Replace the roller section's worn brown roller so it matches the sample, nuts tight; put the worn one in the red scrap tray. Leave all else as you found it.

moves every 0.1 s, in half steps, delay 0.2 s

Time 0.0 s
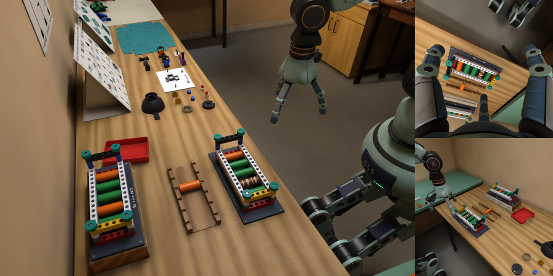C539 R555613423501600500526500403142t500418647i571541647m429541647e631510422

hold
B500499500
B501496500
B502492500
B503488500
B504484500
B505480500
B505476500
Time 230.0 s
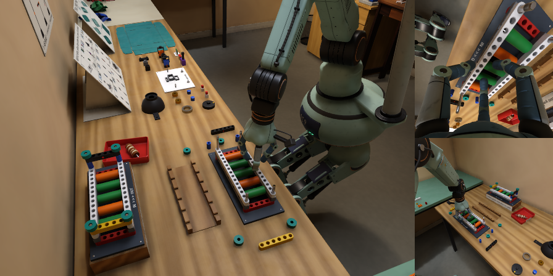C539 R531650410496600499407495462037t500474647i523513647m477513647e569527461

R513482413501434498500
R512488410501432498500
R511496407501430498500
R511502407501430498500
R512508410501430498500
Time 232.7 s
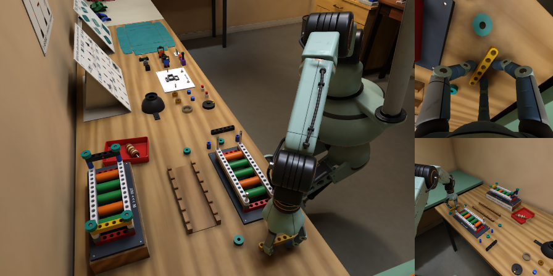C539 R539666353500600501532501405037t500474647i523513647m477513647e568564423

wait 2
Rt500508501
Rt500510500
Rt500511499
Rt500514496
Rt500514496
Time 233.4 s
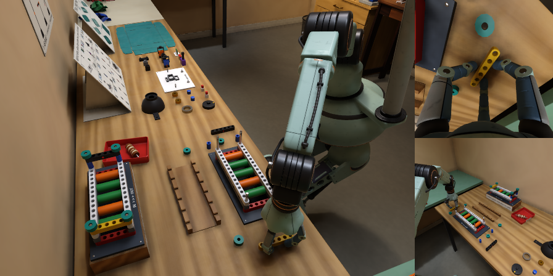C539 R538666354500600501532501405033t500480648i523513647m477513647e568564424

Rt500513496
Rt500513496
Rt500514494
hold
Ri500495499m500494499
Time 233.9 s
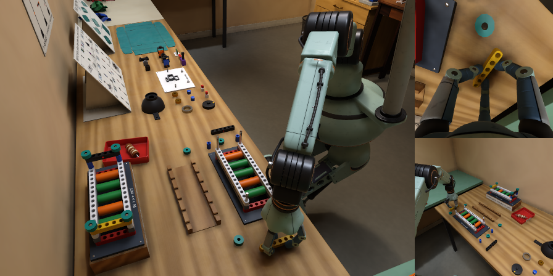C539 R538666354500600501532501405028t500490646i523517647m477517647e568564424

Rt500510495i499493499
hold
R500498500
R502486501
R500472504
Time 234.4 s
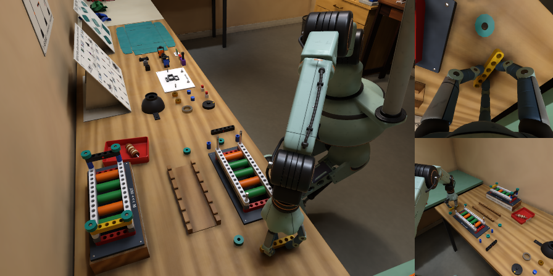C539 R538666354500600501532501405028t500492646i523518647m477519647e568564424

R495452520498500499500
R489440540
R483438557497500498500
R480442567
R478448575497500498500
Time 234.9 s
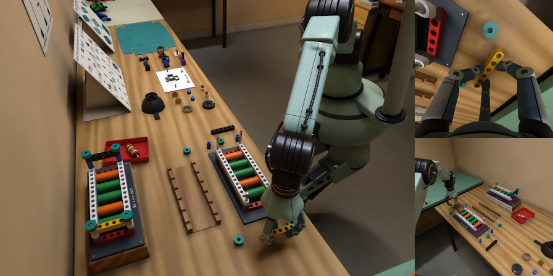C539 R537657358500600500532500405028t500492646i523518647m477519647e568555429

R480456576497498498500
R481468570498498499500
R485482558498500499500
R490496538
R494506522
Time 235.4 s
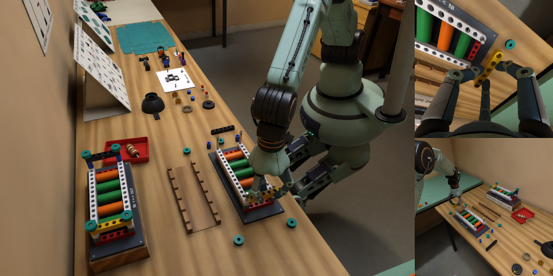C539 R532644378501600495533495406028t500492646i523518647m477519647e568538445

R498508508
R499504502
hold
hold
hold
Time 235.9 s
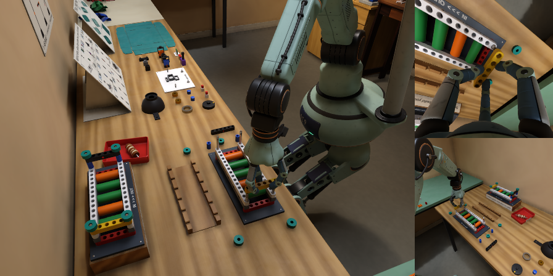C539 R531644383502600495532495406028t500492646i523518647m477519647e567536449

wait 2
R500502500498500499500
R499506502
R499508502498500499500
R500510500
R500510500
R500510500
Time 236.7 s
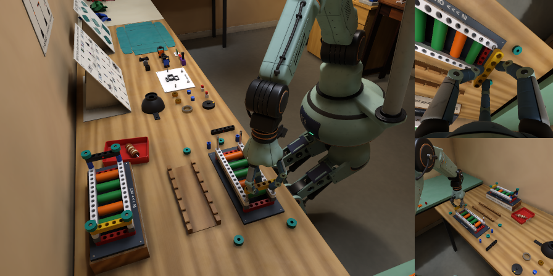C539 R530645383502600494532494406028t500492646i523518647m477519647e567536449

R500510500
R500506500
R500502500
hold
hold
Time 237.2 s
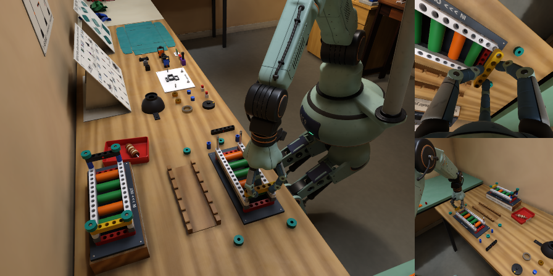C539 R531648383503600494532493406028t500492646i523518647m477519647e566537448

hold
R500510500
R500518500
R500522500
R500522500
R500516500
R500508500
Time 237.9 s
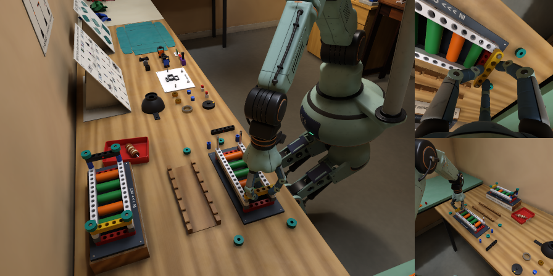C539 R531651383503600494532493406028t500492646i523518647m477519647e565538447

hold
hold
hold
Rt500505498i500496500m500497500
R501500498t500501500i499500500m501500500
Rt500498500i502501500m498501500
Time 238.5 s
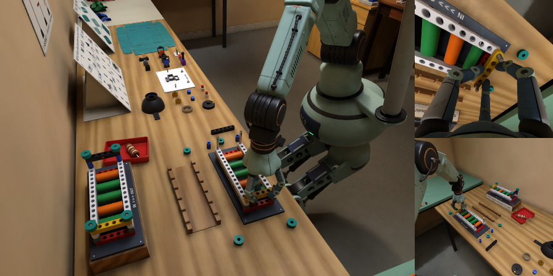C539 R530653383503600494532493406028t500492646i523518647m477519647e565539446

R502500497t500496500i504502500m496502500
Rt500486499i508502499m492502499
R500500496t500481499i506500500m493500500
R501500494t500485500i501497500m498497500
R503500495t500494500i496495500m503495500
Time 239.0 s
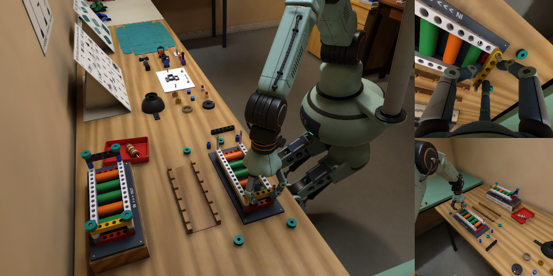C539 R531653383503600494532493406041t500483646i528520647m472521647e565539446

R503500495i493494500m507494500
R500500496m506495500
hold
R500500500
hold
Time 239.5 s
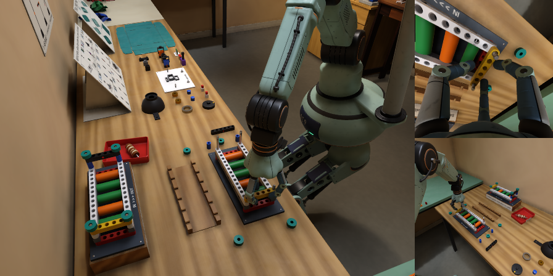C539 R531653381503600494532493406039t500473646i524514647m476514647e565540445

hold
R500484500t500497501i503501500m498501500
R501468498500498500500
R505466496500490500500
R511472493502480501500t500499500
R523486483502456501500
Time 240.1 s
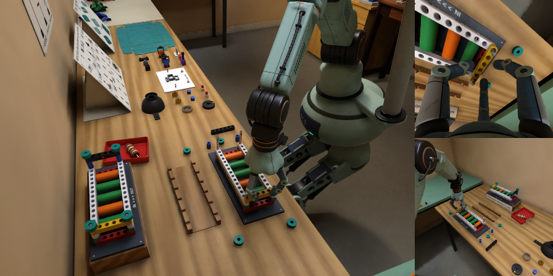C539 R531649381503600494534493406041t500471647i525515647m475514647e566539446

R534498476503434502500
R541508468503418502500
R544514467503414502500
R546522468502412504500
R546528468501416505500
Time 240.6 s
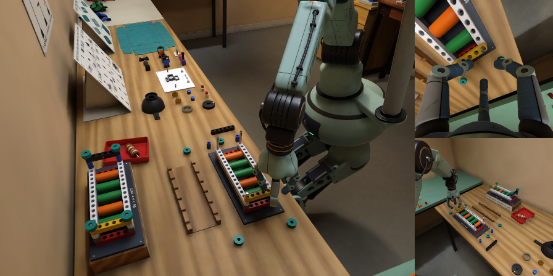C539 R540647375504600498578496438042t500470647i526515647m475515647e569539443

R541534473500426504500
R533540478501438503500
R520538486499460502500
R509528492499480502500
R503516499
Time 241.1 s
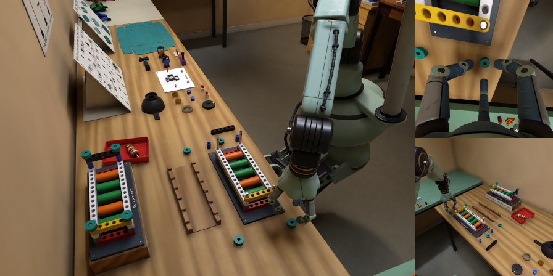C539 R550656368501600501600499502042t500470647i526515647m475515647e573544435

hold
hold
hold
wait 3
R503512499t500506500i495497500m505497500
R503524499
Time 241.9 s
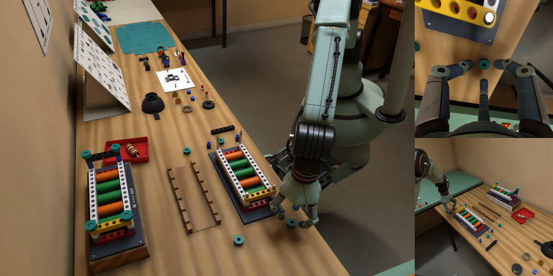C539 R551659368500600501600500507042t500470647i526515647m475515647e573546433

R501530498t500506500i495497500m505497500
R500528500t500506500i495497500m505497500
R500520500t500506500i495497500m505497500
R500510500t500506500i495497500m505497500
Rt500506500i494497500m505497500
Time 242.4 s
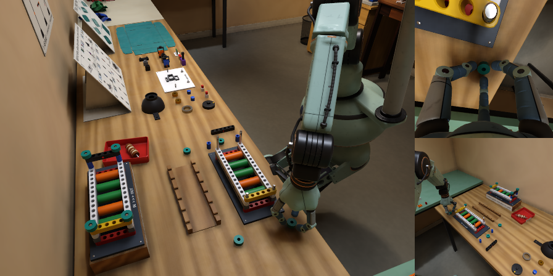C539 R551665367500600501600500507030t500477647i520512647m480511647e572549431

Rt500501499i498499499m501499499
Rt500507496i491495495m509495495
R502502501t500512493i484490490m516491490
Rt500517491i479487486m521488487
Rt500516492i479488487m520489488
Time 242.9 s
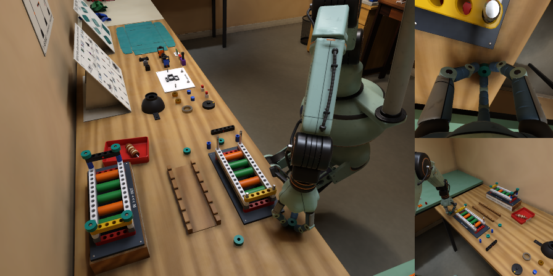C539 R551666367500600501600500507020t500483646i516510647m484509646e572549431

hold
Rm519490489
Rt500515493
hold
hold
R499484502500498500500
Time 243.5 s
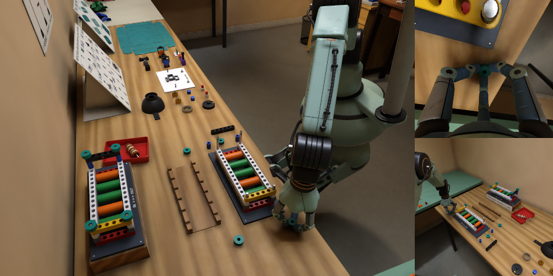C539 R551666368500600501600500507018t500484646i516509646m485508646e572549431

R498466503500494500500
R492444514500480500500
R483430525500464500500
R476426537500452500500
R472430544500442500500
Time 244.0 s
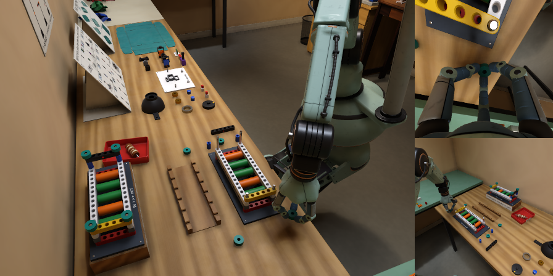C539 R550657370500600500598500518018t500484646i516509646m485508646e573545434

R471440548501436498500
R472454546501436498500i480487487m520491489
R475476539502446501500
R482496531502458501500
R490512517500476500500
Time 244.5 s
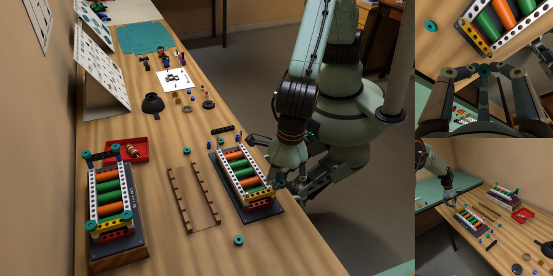C539 R543642382501600500574500567018t500484646i516509646m485508646e573533447

R496520507500490500500
R499516502
hold
hold
hold
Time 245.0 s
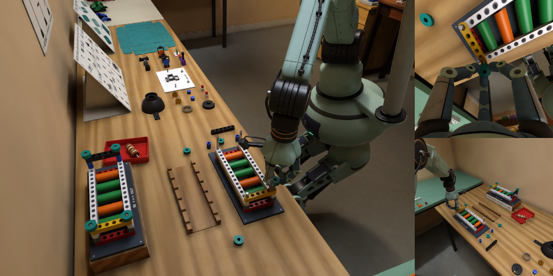C539 R541644385500600500563500578018t500483646i516509646m486509646e572533449

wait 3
R500502500
R500504500i479489488m518491490
R500508500
R500510500
R500512500
R500512500
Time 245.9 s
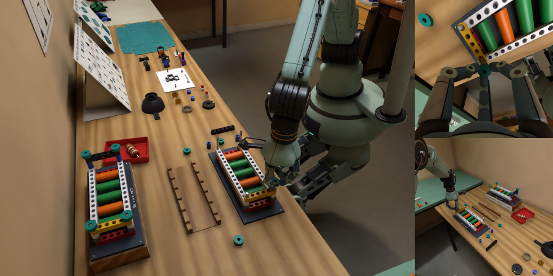C539 R541646385500600500563500578018t500484646i516509646m485509646e571533448

R500512500
R502510501
R502506501
hold
hold
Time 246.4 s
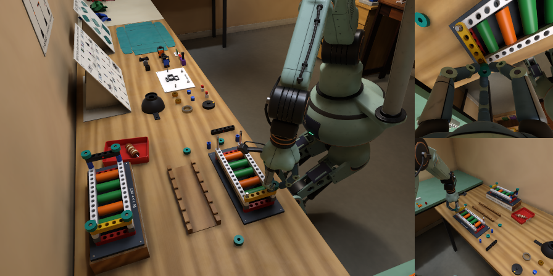C539 R541649385500600500563500578018t500483646i516509646m485508646e571534447

R500500500500526500500
R500500500500558500500
R500502500500586500500
R500502500500604500500
R500500500501608498500
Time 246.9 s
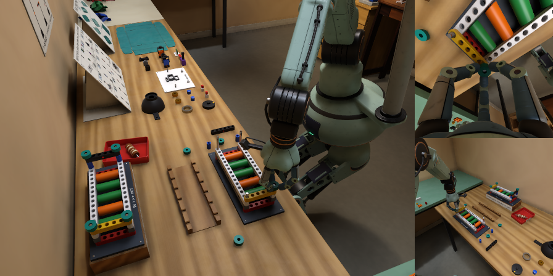C539 R540649385500600500583500556018t500483646i516509646m486509646e571535447

R500500500501612498500
R500502500500614500500i478489487
R500500500500612500500
R500500500500612500500
R500502500500614500500
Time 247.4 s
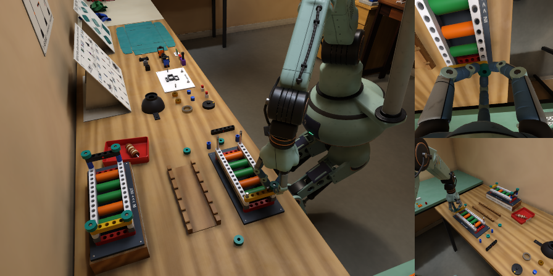C539 R540649385500600501590500457018t500483646i516509646m486509646e570535447

R502500501500612500500
R502500501500612500500
R500500500500612500500
R500500500499610502500
R500500500499612502500
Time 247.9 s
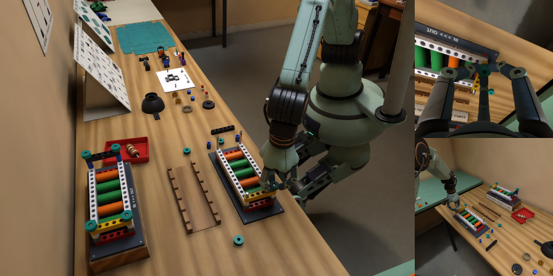C539 R540649385500600501506501400018t500483646i516509646m485509646e570535447

R502500501498612499500
R500500500498612499500
R500500500500612500500
R500500500500614500500
R500500500500612500500
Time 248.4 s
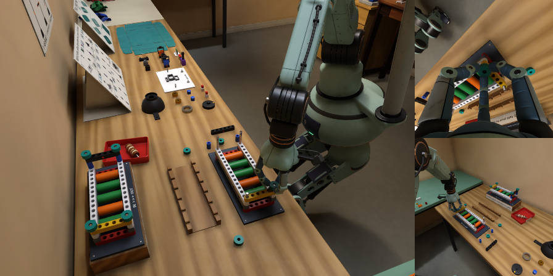C539 R540649386500600500416500445018t500484646i516509646m485509646e570534447

R500500500500612500500
R500500500500614500500
R500500500500612500500
R500500500500612500500
R500500500500610500500
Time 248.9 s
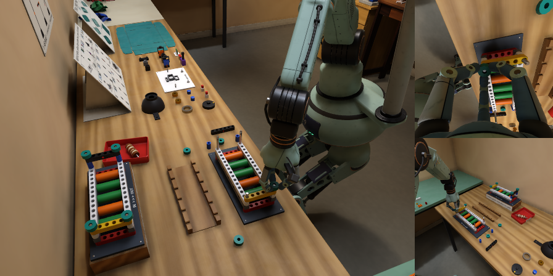C539 R541649385500600500412500547018t500483646i516509646m485509646e571534447

R500500500500610500500
R500500500500610500500
R500500500500606500500
R500500500500564500500
R502500501500524500500
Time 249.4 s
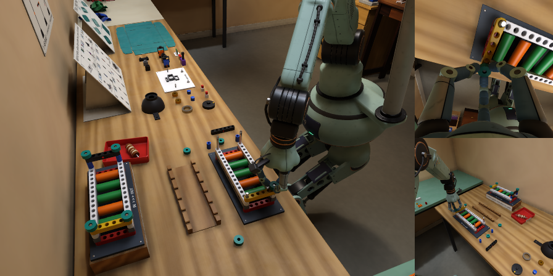C539 R541649385500600500496500600018t500484646i516509646m485509646e571534447

hold
hold
R502500501501496498500t501512494i483491491m514493493
R500500500501492498500t500504498i494497497m505498498
R500500500500486500500t500499500i501500500m499501500
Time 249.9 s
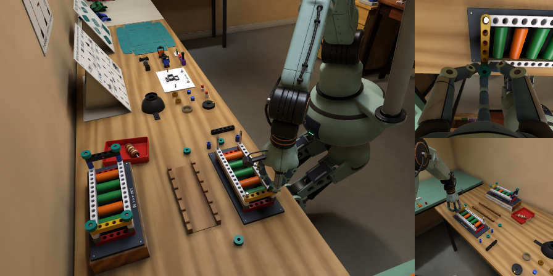C539 R541649385500600500516500599018t500483646i516509646m486509646e571534447

R502500501500472500500t500497500i503501500m498502500
R502502501500436500500t500495500i504502500m496503500
R500502500500402500500t500493500i505503500m495504500
R500500500500388500500i505503500m495502500
R500498500500386500500t500497500i502501500m497501500
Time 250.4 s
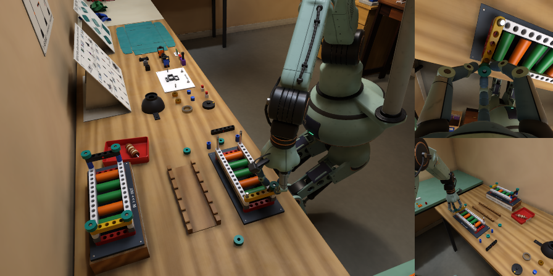C539 R541649385500600500479500598026t500479646i520511647m482511646e571535447

R500500500500386500500
R498500499500386500500
R498500499500386500500
R499500502500384500500i499500500
R499500502500386500500
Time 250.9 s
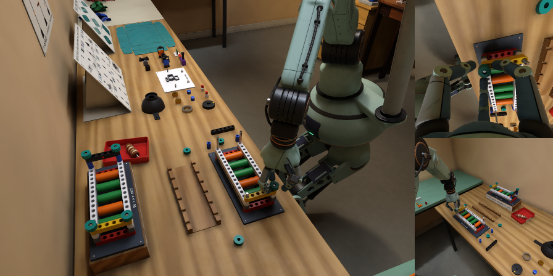C539 R541649385500600501404500528034t500475646i522513647m479512646e571535447

R500500500500386500500
R500500500500386500500
R500500500500384500500
R500500500500384500500
R500500500500384500500
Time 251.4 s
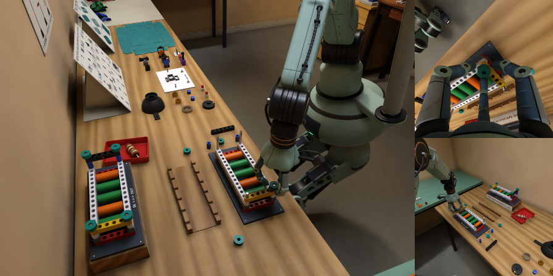C539 R541649385500600500430500428034t500475646i522513647m479512646e571534447

R500500500500384500500
R500498500500384500500
R498498499502386501500
R498500499502386501500
R500502500500386500500
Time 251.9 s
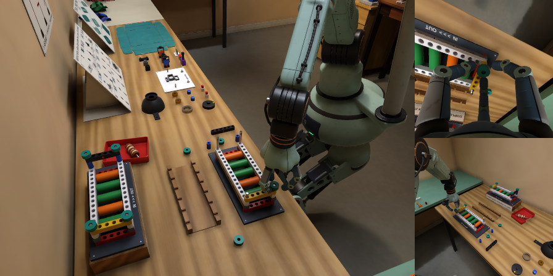C539 R541649385500600500532500405034t500475646i522513647m479512646e571534447

R500500500500384500500
R500500500500386500500
R500500500500386500500
R500500500500386500500
R500500500500386500500
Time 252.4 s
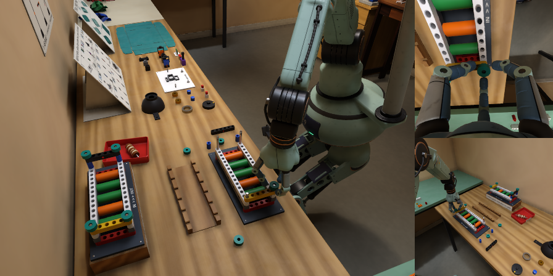C539 R540649385500600500599500484034t500475646i522513647m479512646e570535447

R500500500500384500500
R500500500500392500500
R500500500500432500500
hold
hold
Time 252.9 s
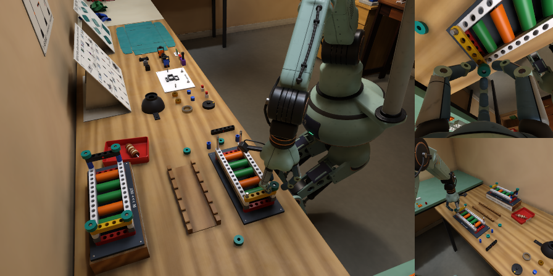C539 R540649385500600501566499575034t500475646i522513647m479512646e570535447

hold
Rt500504500i496497500m504498500
R500500500500504500500
R500500500500508500500t500504500i496497500
R500500500500510500500t500504500i495497500m504498500
R500500500500514500500t500504500i495497500m504498500
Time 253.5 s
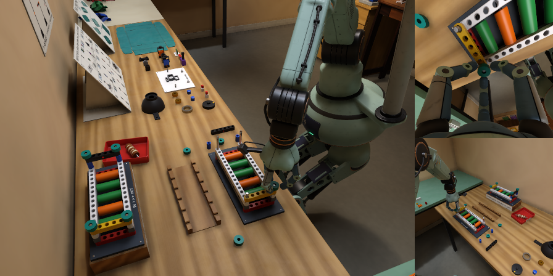C539 R540649385500600501564499576027t500478646i519511647m481511646e570535447

R500500500500526500500t500504500i498499500m504498500
R500500500500562500500t500501500i498499499m501499500
R500500500500596500500t500506497i490495495m508494496
R500500500500610500500t500512494i482491490m515490491
R500500500500612500500t500516492i478489487m520487487
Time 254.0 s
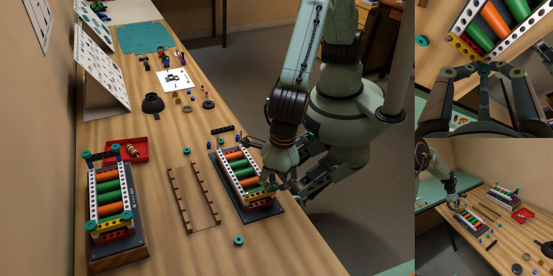C539 R540649385500600501588499548022t500481647i517509647m484510647e570535447

R500500500500614500500
R500500500500614500500
R502498501500614500500m518488489
R502498501500616500500
R500500500500614500500
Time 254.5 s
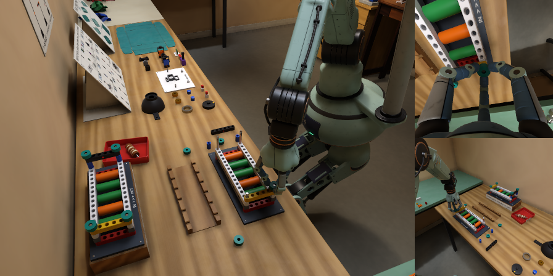C539 R540649385500600500584500445019t500482646i515508646m485509646e570535447

R500500500500616500500
R500498500500614500500
R502498501500614500500
R502500501500614500500
R502500501498614499500
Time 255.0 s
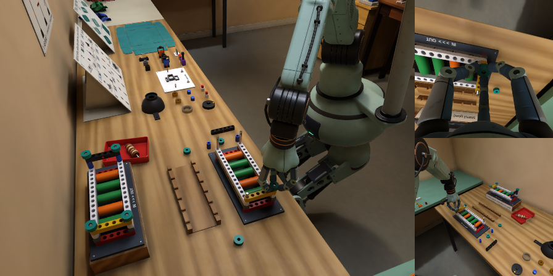C539 R540649385500600501491501400019t500482646i515508646m485509646e571535447

R500498500498616499500
R500498500500616500500
R502500501500614500500
R502500501500614500500
R500498500500616500500
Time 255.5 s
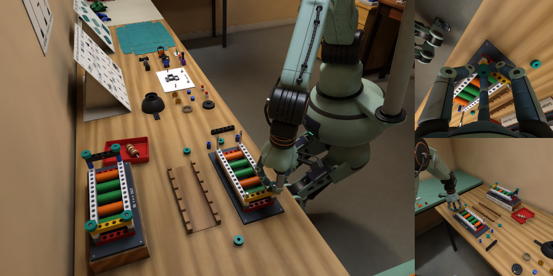C539 R540649385500600501408500461019t500483646i515509646m485509646e571535447

R500498500500614500500
R502500501498612499500
R500500500498614499500
R500498500500614500500
R500498500500614500500
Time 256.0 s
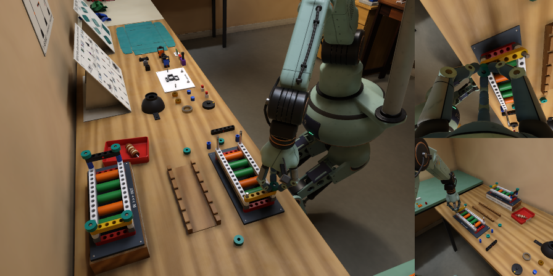C539 R540649385500600500422500563019t500483646i515509646m485509646e570535447

R500500500500616500500
R500498500500608500500
R501498498500566500500
R501498498500524500500
R500498500
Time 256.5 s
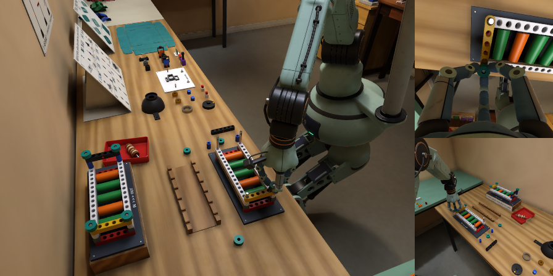C539 R540649385500600500512500599019t500483646i515509646m485509646e570535447

hold
Rt500511495i485491492m514490492
R500498500500496500500t500504499i495497498m505496498
R500498500500494500500t500499500i501501500m499501500
R500500500500486500500t500497500i503502500m497502500
